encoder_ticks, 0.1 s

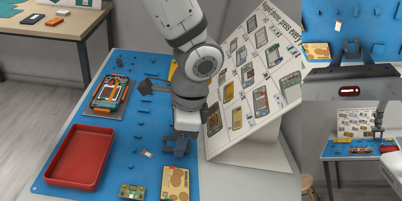R joints 1 53 92 0 35 -167, 643 -11 21, -1 0 -100, 24 97 0, 54. Torso joints 545. Camera 502 -311 407, 17 75 -64, 98 -18 5
2059,2647,3098,2045,2451,147,54,545

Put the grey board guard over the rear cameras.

2059,2649,3100,2045,2447,147,54,545
